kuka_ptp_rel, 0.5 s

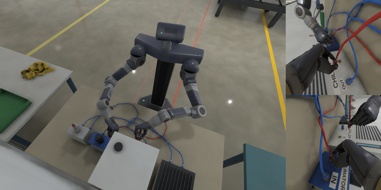R joints 34 63 -56 67 79 -56 -95, 693 -153 60, 73 1 -68, -2 100 0, 1, tips 17 35 124, 16 59 125, 7 44 64, -10 42 57, -22 40 52. L joints 29 70 -68 83 66 -50 -61, 643 31 107, 74 0 -67, 0 100 0, 4, tips 16 -33 124, 16 -59 126, 7 -45 62, -10 -43 55, -22 -42 51. Torso joints 464. Base. Camera 945 148 1058, -55 -19 -81, -37 93 4

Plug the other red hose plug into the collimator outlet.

R: PTP_REL {A1 -0.41, A2 0.19, A3 0.22, A4 -0.74, A5 0.17, A6 0.03, A7 -0.39}
R: GRIP(0.0)
L: PTP_REL {A1 -0.03, A2 0.00, A3 0.00, A4 -0.08, A5 0.03, A6 0.02, A7 -0.05}
L: GRIP(0.0)
